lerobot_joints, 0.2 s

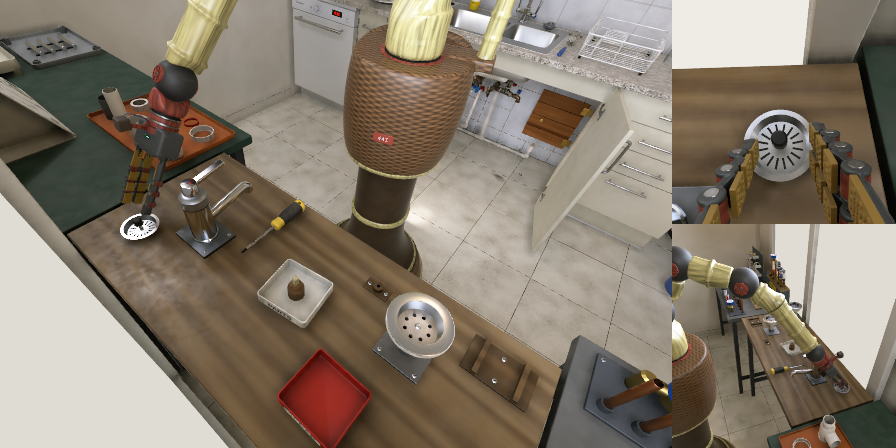R joints 37 32 63 47 75 13 87, 692 -421 75, 57 -15 -81, -25 -97 0, 46. Torso joints 389. Base. Camera 1030 178 621, -64 -23 -73, -40 91 6
{"j1.pos": 37.1, "j2.pos": 31.6, "j3.pos": 62.9, "j4.pos": 47.4, "j5.pos": 75.2, "j6.pos": 13.5, "j7.pos": 86.7, "grip.pos": 35, "t1.pos": 389.1, "forward.pos": 0.0, "left.pos": 0.0, "turn_left.pos": 0.0}

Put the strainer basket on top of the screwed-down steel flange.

{"j1.pos": 36.8, "j2.pos": 33.3, "j3.pos": 61.8, "j4.pos": 46.9, "j5.pos": 75.1, "j6.pos": 13.3, "j7.pos": 87.2, "grip.pos": 26, "t1.pos": 389.1, "forward.pos": -0.1, "left.pos": -0.1, "turn_left.pos": 0.0}
